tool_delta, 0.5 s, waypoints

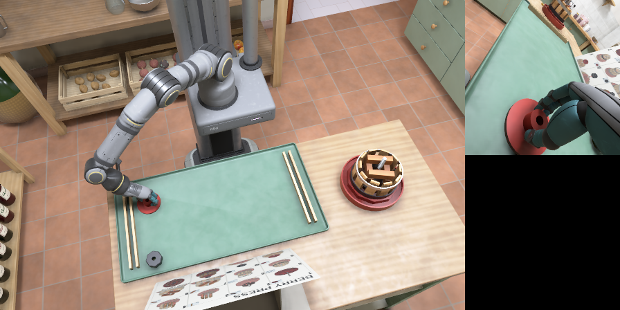R -342 1103 501, 0 100 0, 97 0 -24, 26, tips 13 19 105, 20 58 105, 5 58 106. Base. Camera 1128, -5 85 52, 100 5 0

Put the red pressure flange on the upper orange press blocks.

R500500462500500500483t500513498i499493499m499492497 B500499500
